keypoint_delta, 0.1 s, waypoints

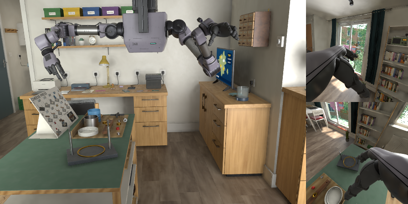R -523 192 1475, 37 90 25, 25 17 -95, 96, tips 15 -12 123, 26 105 124, 5 106 125, -11 40 66, -27 38 60. L 313 9 1228, -24 59 -77, -72 42 55, 96, tips 15 12 123, 26 -105 124, 5 -106 125, -16 -106 122, -40 -102 103. Base. Camera 607, -1 24 97, 100 2 0

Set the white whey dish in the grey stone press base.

R517594519502511486506494485t500500500i500500500r500500500l500500501 L500499500 B500499500
